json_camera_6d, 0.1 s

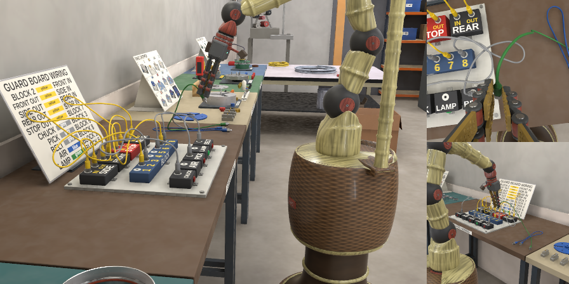R -29 -182 1627, -35 90 27, 25 -19 95, 12. Base. Camera 1322, 1 -96 -27
{"arm": {"position": [-0.029, -0.182, 1.627], "rotation": [-0.904, -0.398, 0.155, 0.247, -0.193, 0.950], "gripper": 0.012}, "base": [0.000, 0.000, 0.000]}

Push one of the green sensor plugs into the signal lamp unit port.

{"arm": {"position": [-0.022, -0.168, 1.585], "rotation": [-0.863, -0.495, 0.103, 0.232, -0.206, 0.951], "gripper": 0.000}, "base": [0.000, 0.000, 0.000]}
